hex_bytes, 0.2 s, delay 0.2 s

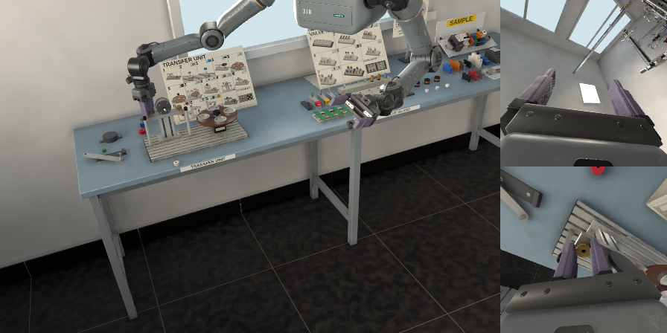R -518 889 1850, 0 100 -1, 49 0 87, 26. L 229 672 1287, -67 -28 -69, 57 40 -71, 94. Base. Camera 1871, -5 55 84, 100 9 0

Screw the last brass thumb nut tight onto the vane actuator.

80C7F88017F87EFD2EFFF800800800800800800000800800800
